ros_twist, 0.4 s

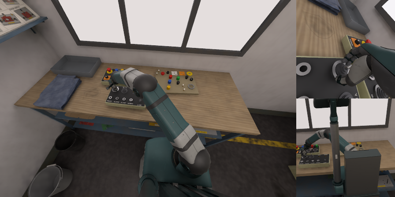R 555 526 75, -1 -1 -100, 70 71 -2, 39, tips 15 20 124, 24 74 125, 6 74 125. Base. Camera 11 179 748, 57 5 -82, 9 -100 0

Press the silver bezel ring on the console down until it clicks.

twist: {linear: {x: -0.001, y: 0.001, z: -0.040}, angular: {x: 0.00, y: 0.00, z: 0.00}}
gripper: {position: 0.041}
thumb: {thumb_x: 0.000, thumb_y: 0.000, thumb_z: 0.000}
index: {index_x: 0.000, index_y: 0.000, index_z: 0.000}
middle: {middle_x: 0.003, middle_y: 0.001, middle_z: 0.002}
cmd_vel: {linear: {x: 0.000, y: 0.000}, angular: {z: 0.000}}
